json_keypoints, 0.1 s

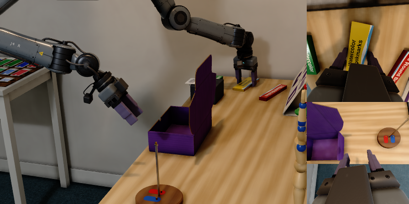R 245 -263 175, 63 9 -77, 15 -99 0, 56. L 428 594 17, 4 17 -98, 97 -25 0, 63. Base. Camera 809 -1534 730, -34 87 -35, 94 35 -5
{"right": {"points": [169.1, -273.8, 267.6, 239.5, -225.2, 175.3, 250.5, -300.1, 175.3]}, "left": {"points": [422.9, 573.8, 135.4, 468.1, 583.8, 17.1, 387.8, 604.3, 17.3]}, "base": [0.0, 0.0, 0.000]}

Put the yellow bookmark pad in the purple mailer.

{"left": {"points": [423.4, 573.8, 135.5, 467.0, 584.1, 17.3, 389.7, 603.9, 17.4]}}
